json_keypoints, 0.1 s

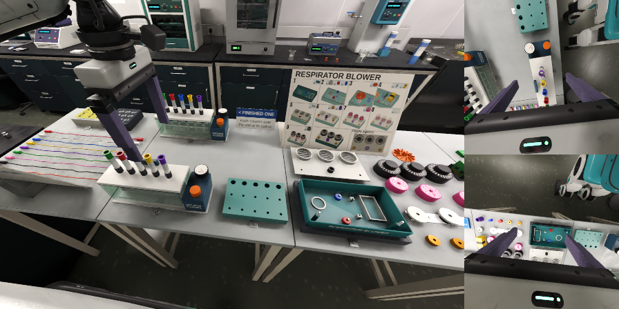R 320 -380 367, 0 0 -100, 0 100 0, 128. L 418 249 273, 0 1 -100, -100 -2 0, 128. Base. Head 9 46. Camera 150 13 516, 69 11 -71, 16 -99 0
{"right": {"points": [320.0, -380.2, 486.6, 320.1, -454.1, 366.5, 320.1, -306.1, 366.7]}, "left": {"points": [417.9, 248.4, 393.4, 344.0, 247.7, 273.4, 491.5, 250.9, 273.3]}, "base": [0.0, 0.0, 0.000], "head": [0.158, 0.796]}

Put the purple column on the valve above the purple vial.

{"done": true}
